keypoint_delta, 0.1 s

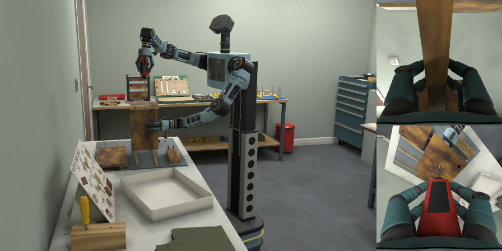R -269 226 2289, -11 98 -13, 74 -1 -68, 35, tips 19 -26 129, 19 25 130, -19 25 130, -19 -25 130. L -258 576 2294, -98 -1 -19, 19 -1 -98, 8, tips 19 9 130, 19 -16 130, -19 -16 130, -19 9 130. Base. Camera 759, 0 24 97, 100 0 0

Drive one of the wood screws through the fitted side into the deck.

R490513506510499494487500513t500528489i501455472m501456473r501544472 L501501500499500509502500492t500469479i500547459m500546462r500456456 B500500500
